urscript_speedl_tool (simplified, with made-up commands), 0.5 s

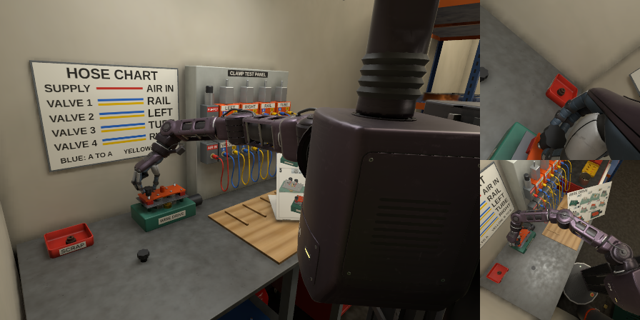R -284 363 807, 0 100 -2, -81 -1 -59, 25, tips 12 19 104, 20 56 106, 5 56 105, -8 36 47, -18 35 43. Base. Camera 497, 1 30 95, 100 -4 0

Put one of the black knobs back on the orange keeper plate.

speedl(in_tool([0.000, 0.001, 0.016, 0.00, 0.00, 0.00]), a=5)
rq_move(223)
set_thumb([0.000, 0.000, 0.000])
set_index([0.000, 0.000, 0.000])
set_middle([0.000, 0.000, 0.000])
set_ring([0.000, 0.000, 0.000])
set_little([0.000, 0.000, 0.000])
set_base([0.000, 0.000, 0.000])
